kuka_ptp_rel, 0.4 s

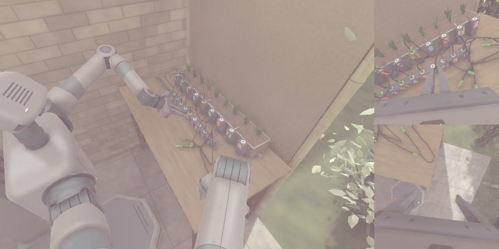R joints -4 116 15 124 -63 84 -144, 407 -445 260, 0 0 -100, 0 -100 0, 128. L joints 102 37 -110 126 -139 65 76, 657 101 139, 70 -20 -69, -41 -90 -16, 12. Torso joints 634. Base. Camera 219 -554 885, 40 56 -73, 81 -59 -1

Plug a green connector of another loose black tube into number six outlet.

R: PTP_REL {A1 0.26, A2 0.18, A3 0.41, A4 -0.34, A5 0.53, A6 0.56, A7 -0.17}
L: PTP_REL {A1 -4.65, A2 -0.41, A3 0.54, A4 -8.73, A5 -6.35, A6 -8.54, A7 2.70}
L: GRIP(0.0)
SET_torso({t1 -5.1})
